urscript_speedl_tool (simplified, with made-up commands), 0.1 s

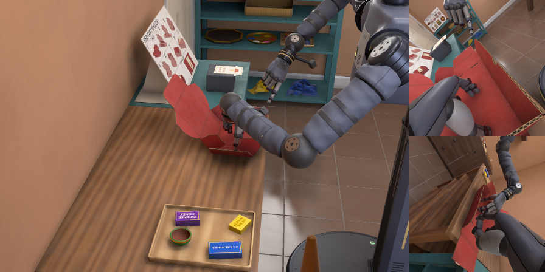R 238 890 1806, -50 86 -2, -18 -12 -98, 0, tips 33 78 95, 29 110 122, 5 40 64, -10 38 59, -22 38 55. L 115 947 1557, 0 100 1, -17 1 -99, 70, tips 15 -3 124, 24 -88 125, 6 -87 125, -10 -40 65, -22 -39 58. Base. Camera 1763, 0 51 86, 100 0 0

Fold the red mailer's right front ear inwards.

right: speedl(in_tool([0.061, 0.001, 0.162, -0.03, -0.06, -0.08]), a=5)
right: rq_move(255)
right: set_thumb([0.000, 0.000, 0.000])
right: set_index([0.000, 0.000, 0.000])
right: set_middle([0.000, 0.000, 0.000])
right: set_ring([0.000, 0.000, 0.000])
right: set_little([0.000, 0.000, 0.000])
left: speedl(in_tool([0.000, 0.000, 0.000, 0.00, 0.00, 0.00]), a=5)
left: rq_move(74)
left: set_thumb([0.000, 0.000, 0.000])
left: set_index([0.000, 0.000, 0.000])
left: set_middle([0.000, 0.000, 0.000])
left: set_ring([0.000, 0.000, 0.000])
left: set_little([0.000, 0.000, 0.000])
set_base([0.000, 0.000, 0.00])
